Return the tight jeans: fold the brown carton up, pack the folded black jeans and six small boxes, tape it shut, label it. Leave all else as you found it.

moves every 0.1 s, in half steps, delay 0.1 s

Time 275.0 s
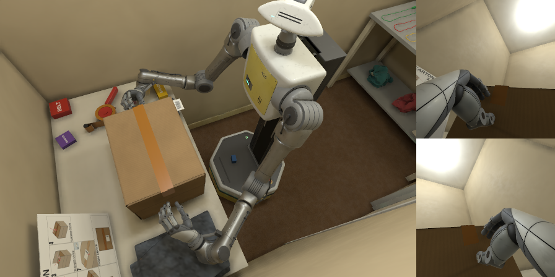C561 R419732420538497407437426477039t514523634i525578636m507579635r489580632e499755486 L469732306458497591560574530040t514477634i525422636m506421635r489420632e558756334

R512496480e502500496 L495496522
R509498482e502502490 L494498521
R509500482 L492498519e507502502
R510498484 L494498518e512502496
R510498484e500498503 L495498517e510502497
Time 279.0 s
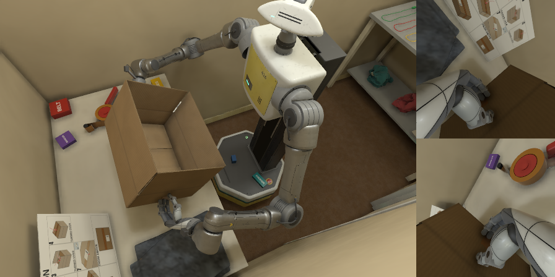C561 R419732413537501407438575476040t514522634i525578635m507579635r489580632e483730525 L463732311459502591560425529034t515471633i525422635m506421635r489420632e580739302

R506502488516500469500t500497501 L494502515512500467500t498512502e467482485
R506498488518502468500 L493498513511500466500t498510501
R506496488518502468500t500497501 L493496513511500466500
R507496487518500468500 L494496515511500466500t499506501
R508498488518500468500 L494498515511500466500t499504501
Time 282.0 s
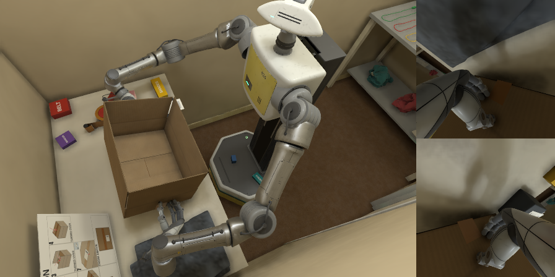C561 R417751413538501408558577526040t514522634i525578635m506579635r489580632e459714497 L459751310463502593440423477042t514480634i525421635m506421635r489420632e544711291

R510522490 L498522517
R511524488 L498522517t500503500
R510524490 L497524515
R507524489 L494524515
R507516489t499496501 L496516514
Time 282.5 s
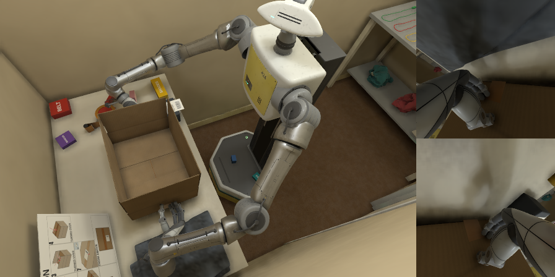C561 R417759413539502408561574528038t514524634i525578635m506579635r489580632e459716493 L460759311463502593437426477039t514477634i525421635m506421635r489420632e540712294

R508506488
R510498490 Lt499504501
L497496515
hold
hold
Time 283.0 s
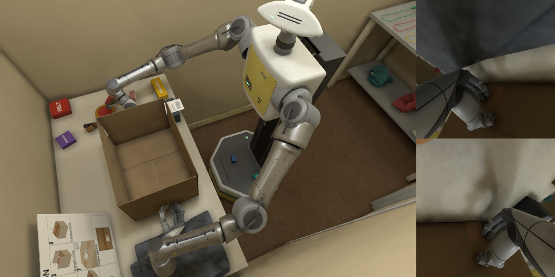C561 R417762413539502408561574528040t514522635i525578635m506579635r489580632e459716491 L460762310463502593437426477040t514477634i525421635m506421635r489420632e539713295

R506494495t500498500 L498494510
R501494504500498503500 L501492502498502501500
R496492514499498506500 L505492491498502504500
R495490522499498506500t500499500 L512490483497502505500t500502501
R495492519t500502500 L510492484t500498500
R499496511500500503500 L505496493498500501500t501497499
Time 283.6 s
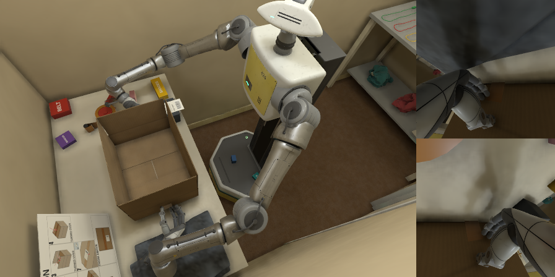C561 R416761416540503408559576528042t514521634i525578635m506579635r489580632e459716493 L461761308464503593439424479043t513481635i525421635m506421635r489420632e540712294

hold
hold
L504496502
L504496502
hold
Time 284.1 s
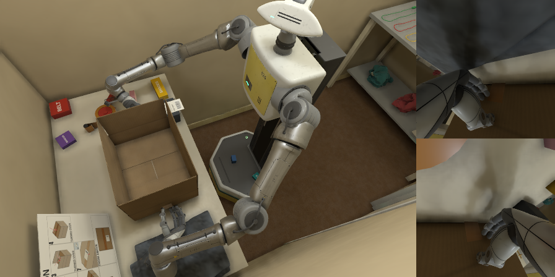C561 R416761417540503408558577528040t514522634i525578635m506579635r489580632e459715494 L461761307464503593439424479040t514477634i525421635m506421635r489420632e540712294

R504496502
hold
hold
R501498502498500501500 L501496502500500503500t500501500i500499500m500499500r500499500
R499492506494500515500 L503486497494500515500t499504500i500496500m500496500r500496500
R498488507487500529500 L506476492487500529500t499507500i500492500m500492500r500492500
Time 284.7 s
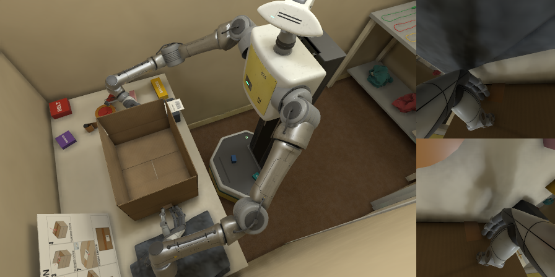C561 R416760417540503408558577527040t514522634i525578635m506579635r489580632e459715494 L461760307464502593440423479040t514478634i525421635m506421635r489420632e540712294

R499484511485500535500 L508470491485500535500t498510500i500490500m500490500r500490500
R497484513485500535500 L507470489486500537500t498511500i500489500m500489500r500489500
R493486511485500535500 L503472487488500536500t498511500i500489500m500489500r500489500
R492488509485500535500 L503474487488500536500t498511500i500489500m500489500r500489500
R495488509485500535500 L504478489488504536500t498511500i500489500m500489500r500489500
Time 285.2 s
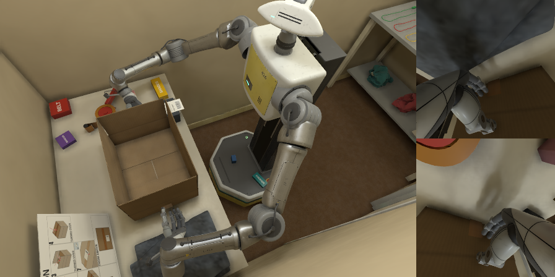C561 R415757419540503408532593517040t514522634i525578635m506579635r489580632e464718506 L461754304464503593465407490068t512491634i525406636m506407635r489406632e553712287

R498488510483500537500 L504478489488508536500t498511500i500489500m500489500r500489500
R499488508483500537500 L502480490489512534500t498511499i500491500m500489500r500489499
R496488508485502535500 L502484493491514533500t499508499i500492499m500491500r500492499
R498490507484502534500 L501484492491514533500
R499490506484500534500 L501486492491516533500r500498500
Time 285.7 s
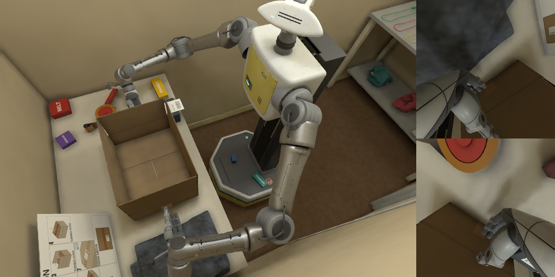C561 R413754421539504408498600504040t514522634i525578635m506579635r489580632e470722515 L462749301471502596497400501103t509508633i525389635m506389636r489389631e560713286

R499492506485500535500 L504486492491518533500
R498490504485502535500 L502488493492520532500
R500492503485500535500 L502488493492520532500
R503492503484500534500 L501486494492520532500
R503492503482500535500 L501488494491520530500
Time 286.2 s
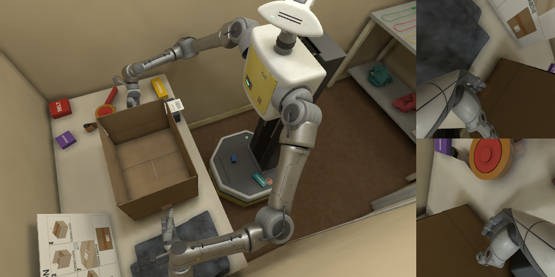C561 R412752421538504407466594490040t514522634i525578635m506579635r489580632e478727521 L463746298487504599528404507104t509510633i525387635m507387636r489387631e559714286

R501492502483502537500 L501488494491520530500
R501494502485502535500 L501488494491522530500
R501494502485500535500 L501488494491522530500
R501494502485500535500 L502488496493522529500
R501494502485500535500 L502488496493524529500
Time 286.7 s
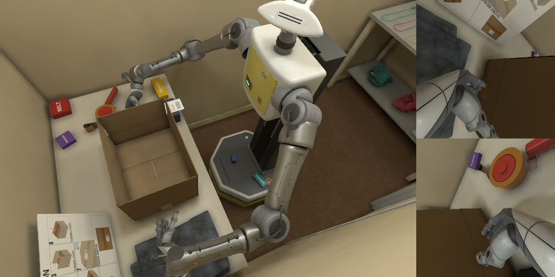C561 R412751422537503407438575478040t514522634i525578635m506579635r489580632e486734523 L463744296505511599555417506104t509510633i525387635m507387636r489387631e556714287

R501494504488500536500 L502488496490524529500
R499492506489502537500 L502490496490522529500
R498490504491502536500 L502490496491522528500
R498492504493502536500 L500488497491524528500
R494492505495502538500 L500490497491524528500
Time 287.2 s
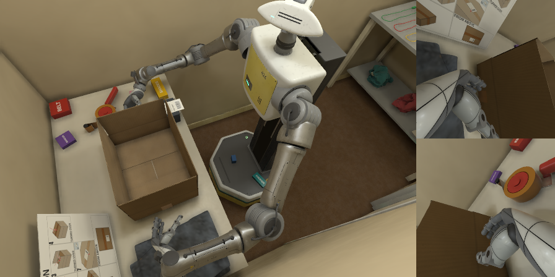C561 R411749422535506407416547472040t514522634i525578635m506579635r489580632e493740522 L464742295522522595576435498104t509510633i525387635m507387636r489387631e551712288

R492492506497502538500 L502490499490524529500
R490490510502504537500 L503490497490524529500
R490488513507504538500 L503490497490526529500
R489488512509506536500 L503490497491526528500
R484488513513508536500 L503492497490526526500
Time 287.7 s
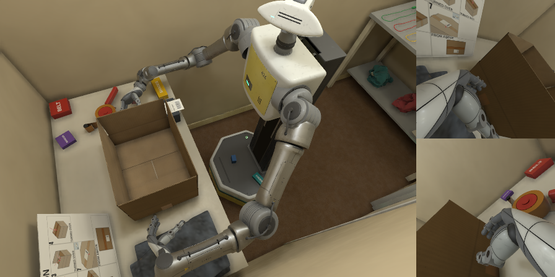C561 R408748424529518406405515474040t514522634i525578635m506579635r489580632e496743522 L464740293535538586588456484104t509510633i525387635m507387636r489387631e545710289

R483490514516508533500 L502492499489524527500
R483488514520510530500 L502494499487524526500
R483490514521512529500 L503494497487526526500
R483488514523512528500 L504494499487526526500
R483490514524512527500 L504496499487526526500
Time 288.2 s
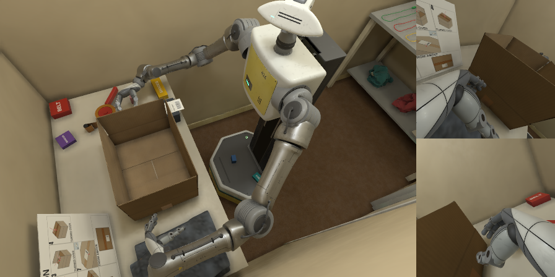C561 R403746428512540409402489482040t514522634i525578635m506579635r489580632e497743523 L465740291542556572591476466104t509510633i525387635m507387636r489387631e541707290

R484488515524512527500 L504496499486526524500
R484488515526512525500 L502498499486526524500
R484488515527512524500 L503498500486526524500
R483486514529514523500 L503500500485526523500
R486486514528512519500 L504502499485524520500
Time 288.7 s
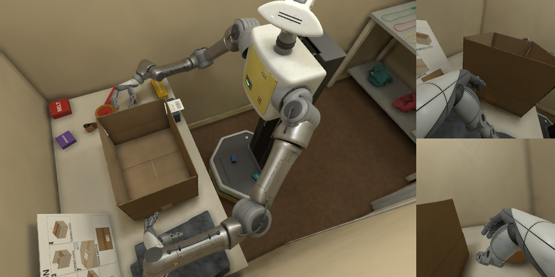C561 R397744432491561422406469487040t514522634i525578635m506579635r489580632e498745520 L465740290542573553584491446104t509510633i525387635m507387636r489387631e539706291

R492492509517508512500 L503500500490516513500
Le496490498
hold
L503498500
R503498500
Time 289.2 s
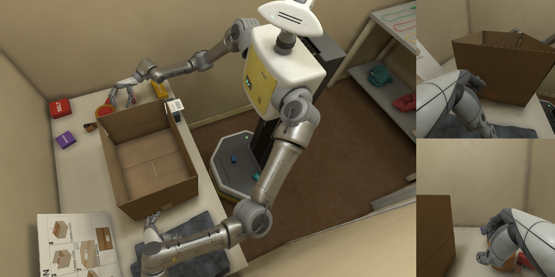C561 R394743434480570431408462488040t514522634i525578635m506579635r489580632e498747517 L465741289540581543577495437104t509510633i525387635m507387636r489387631e540705290

L503498503
hold
hold
hold
R495494507514506504500 L503502500492510509500
R489488512529512510500 L503506500484522518500
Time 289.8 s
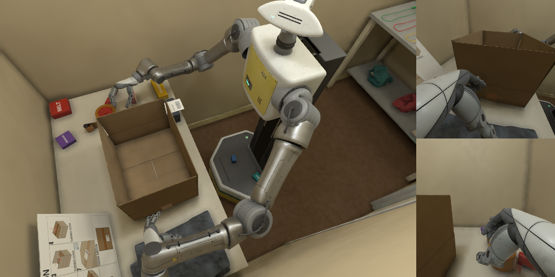C561 R394743435480571432408462488040t514522634i525578635m506579635r489580632e498747517 L465741289540582542577495437104t509510633i525387635m507387636r489387631e540705290

R489484514534514513500 L503510500480526519500
R489482514534516511500 L501512502477526519500
R490484516535516508500 L503514503477524519500
R490482516535516505500 L504516502475524517500
R491482515535516505500 L503518500474524516500
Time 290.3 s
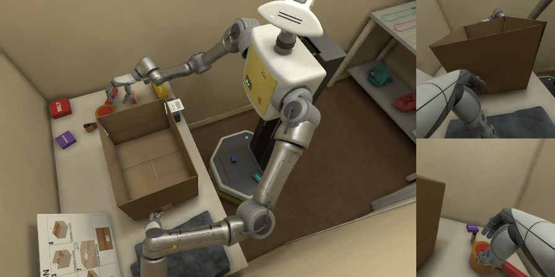C561 R390740440465585460410458488040t514522634i525578635m506579635r489580632e494746512 L465746288531594516561493421104t509510633i525387635m507387636r489387631e542706289

R490484513535516505500 L501518502474524516500
R489486514537516504500 L503520503475524517500
R490486513534516503500 L503520503475524517500
R495490509521510504500 L504520502475524517500
L504520502477522516500
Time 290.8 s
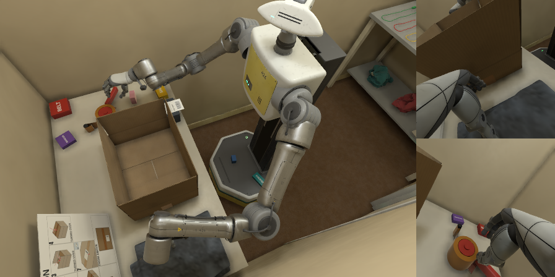C561 R387737444458591493410458488040t514522634i525578635m506579635r489580632e486742507 L465752286517598488544481412104t509510633i525387635m507387636r489387631e547710289

L503510503485514510500
L501502502
hold
L501498502
hold
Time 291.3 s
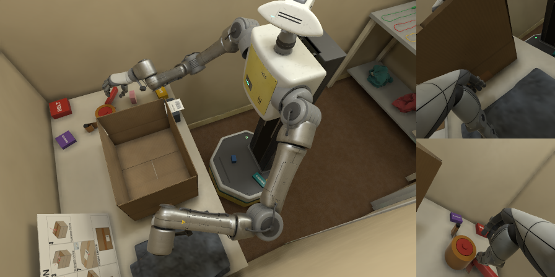C561 R386737445458591495410458488040t514522634i525578635m506579635r489580632e486742507 L464754286509597478538476411104t509510633i525387635m507387636r489387631e550711288

hold
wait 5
Re500490500 Le495494504
Re504484499 Le495488507
R503500503e509482498 Le496486508
Re509482498 L504500502e496486508
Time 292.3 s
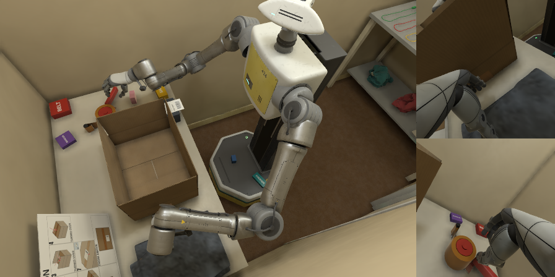C561 R387736444458591495410458488040t514522634i525578635m506579635r489580632e486740507 L464754286509597478538476411104t509510633i525387635m507387636r489387631e551710289

Re510480497 Le496484508
Re511478494 Le495480509
R501500502500500500500e513474494 Le493478511
R501500502e513472494 Le494476512
Re513470494 Le494474512
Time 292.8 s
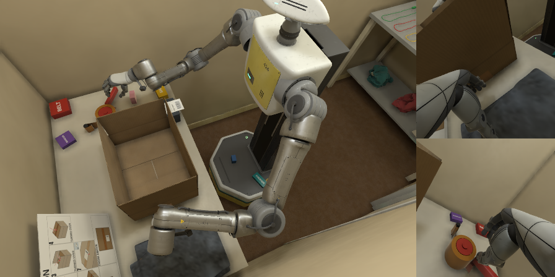C561 R386737445458591495410458488040t514522634i525578635m506579635r489580632e490735507 L465754286510597478538476411104t509510633i525387635m507387636r489387631e551705290

Re513470494 Le493472511
Re513470494 Le492472512
Re512470493 Le492474512
Re512470493 Le492474512
Re511470491 Le490472513
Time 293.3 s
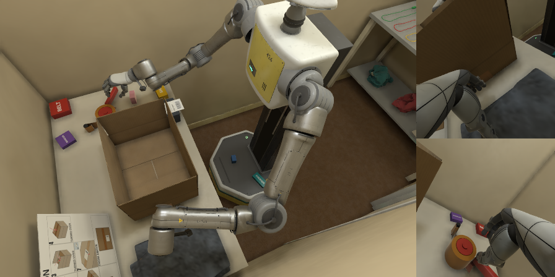C561 R386737445458591495410458488040t514522634i525578635m506579635r489580632e494727506 L465754286510597478538476411104t509510633i525387635m507387636r489387631e551698293

Re511468491 Le490472513
Re511468491 Le489472514
Re511468488 Le489470514
Re511466488 Le487470516
Re507470489 Le487472513
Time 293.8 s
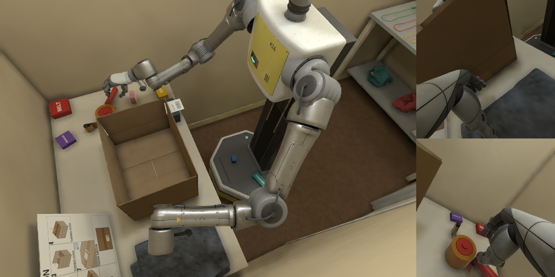C561 R386737445458591495410458488040t514522634i525578635m506579635r489580632e498719505 L465754286510597478538476411104t509510633i525387635m507387636r489387631e549691296

R501496502e505476491 Le489478512
Re504482492 L501496502e489484509
Re501486494 Le491486508
hold
Re498492494 L503496503e491494505
